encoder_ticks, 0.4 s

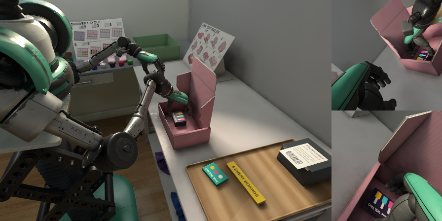R joints 43 9 -59 93 5 -84 59, 505 47 827, 1 1 -100, 100 0 1, 70, tips 15 4 125, 21 89 126, 4 89 125, -13 89 121, -28 91 108. L joints -3 32 14 125 59 -68 -23, 450 253 921, 24 -16 -96, -80 53 -29, 34, tips 15 -22 124, 21 -71 125, 4 -72 125, -12 -72 122, -28 -74 110. Torso joints 271. Base. Camera 274 -613 1346, 20 78 -59, 96 -27 -3
2532,2155,1381,3103,2102,1091,2715,70,15,4,125,21,89,126,4,89,125,-13,89,121,-28,91,108,2009,2417,2206,3476,2724,1276,1783,34,15,-22,124,21,-71,125,4,-72,125,-12,-72,122,-28,-74,110,271,0,0,2048

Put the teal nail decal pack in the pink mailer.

2513,2261,1425,3309,2152,980,2698,70,15,5,125,21,89,126,4,89,125,-13,89,121,-28,91,108,2010,2417,2206,3477,2723,1275,1784,34,15,-22,124,21,-71,125,4,-72,125,-13,-73,122,-28,-75,109,270,0,0,2048
